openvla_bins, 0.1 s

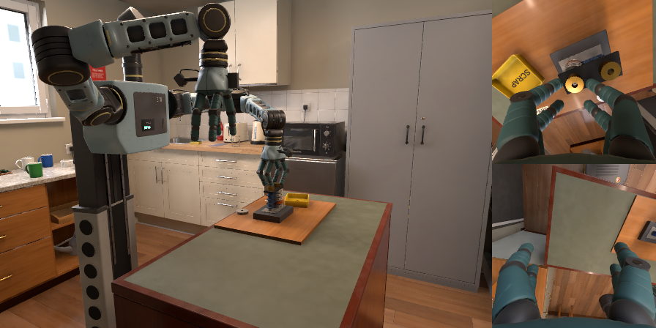R -67 -70 700, 1 98 18, 27 -17 95, 112, tips 19 -66 131, 19 66 131, -19 66 131, -19 -66 131. L 97 63 1156, 1 98 18, -78 12 -62, 32, tips 19 24 131, 19 -24 131, -19 -24 131, -19 24 131. Base. Camera 1253, -1 -98 -18

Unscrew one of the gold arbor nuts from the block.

128 128 128 128 128 128 255 128 128 128 128 128 128 128 128 128 128 128 128 128 128 128 128 128 128 58 128 123 128 128 133 128 128 133 128 128 123 128 128 128 128
